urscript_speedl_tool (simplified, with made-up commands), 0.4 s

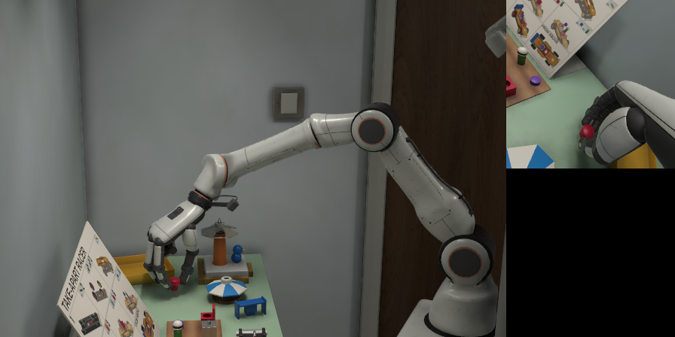R -189 775 1780, 0 100 -1, -90 0 -44, 21, tips 21 44 176, 34 87 178, 8 85 178, -14 61 79, -31 60 72. Camera 1581, 0 26 96, 100 -1 0

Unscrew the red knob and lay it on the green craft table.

speedl(in_tool([0.001, 0.000, 0.035, 0.01, 0.01, 0.00]), a=5)
rq_move(244)
set_thumb([-0.003, -0.010, 0.002])
set_index([0.000, 0.004, 0.002])
set_middle([0.000, 0.004, 0.002])
set_ring([0.000, 0.000, 0.000])
set_little([0.000, 0.000, 0.000])
